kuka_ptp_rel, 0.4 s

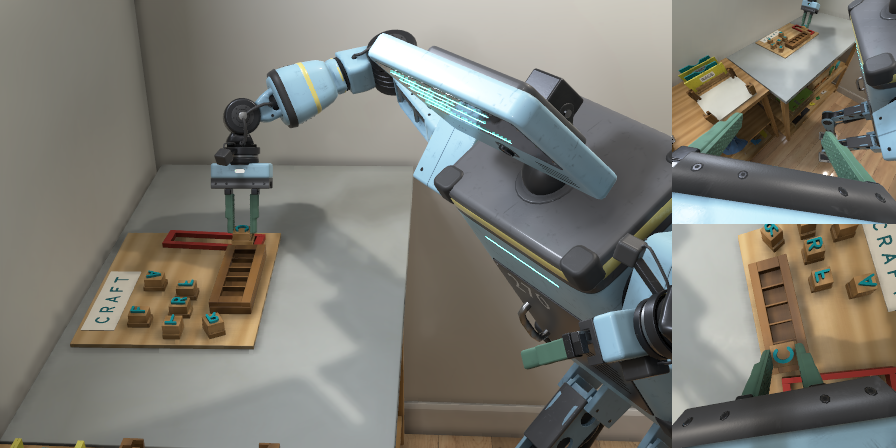R joints 64 112 -48 95 -47 67 -77, 377 -582 90, 23 35 -91, 84 -54 0, 32. L joints 44 89 30 118 -37 84 -50, 352 310 331, 18 -76 -62, -97 -3 -24, 110. Torso joints 324. Base. Camera 1004 1005 993, -41 -78 -47, -88 48 -4

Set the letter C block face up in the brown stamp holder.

R: PTP_REL {A1 -0.12, A2 -0.40, A3 -0.44, A4 -0.02, A5 -0.22, A6 -0.58, A7 -0.15}
R: GRIP(24.1)
L: PTP_REL {A1 -0.03, A2 0.07, A3 -0.03, A4 0.00, A5 0.03, A6 -0.07, A7 -0.04}
